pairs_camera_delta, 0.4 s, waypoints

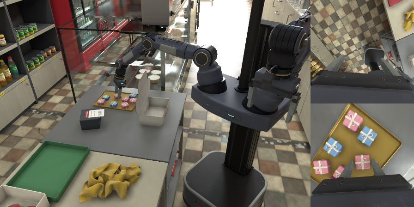R -268 -69 1825, -18 88 44, -43 -48 76, 54. L 347 21 781, 3 84 54, -70 -37 61, 110. Base. Camera 1661, -3 -84 -54

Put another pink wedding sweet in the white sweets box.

R: position x=+0 y=+6 z=+3 rotation rx=+0.2 ry=-0.1 rz=+0.2 | L: position x=+0 y=+0 z=+0 rotation rx=+0.0 ry=+0.0 rz=+0.1 | base forward=+0 left=+0 turn_left=+0.0
